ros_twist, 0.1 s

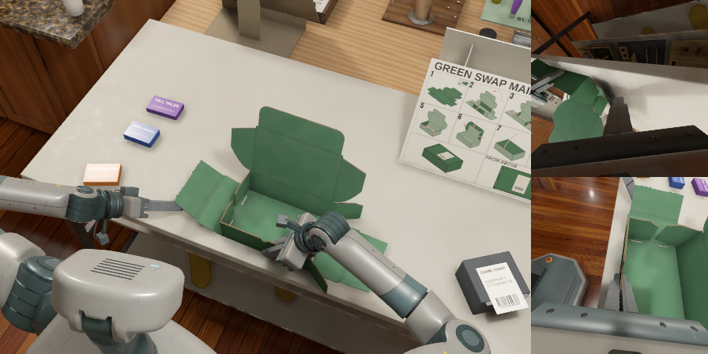R 506 57 20, -4 57 -82, 99 12 3, 3. L 489 320 41, 68 -47 -56, 10 82 -57, 0. Base. Camera -70 -306 1299, 49 31 -82, 52 -85 -1

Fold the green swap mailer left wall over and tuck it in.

right_twist: {linear: {x: 0.000, y: 0.001, z: -0.010}, angular: {x: 0.00, y: 0.00, z: 0.00}}
right_gripper: {position: 0.000}
left_twist: {linear: {x: 0.010, y: -0.005, z: 0.030}, angular: {x: -0.10, y: 0.21, z: -0.14}}
left_gripper: {position: 0.000}
cmd_vel: {linear: {x: 0.000, y: 0.000}, angular: {z: 0.00}}
